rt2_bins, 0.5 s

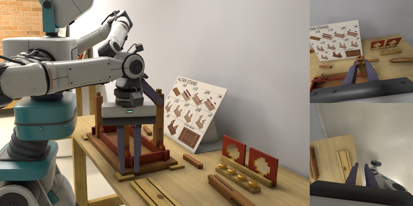R 309 -420 157, 0 0 -100, -100 0 0, 25. L 442 -41 245, 67 22 -71, 31 -95 0, 30. Base. Camera 260 -1156 494, 15 96 -22, 99 -15 1

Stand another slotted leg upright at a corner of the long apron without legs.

0 128 128 128 128 128 128 205 128 128 97 128 128 128 255 128 128 128
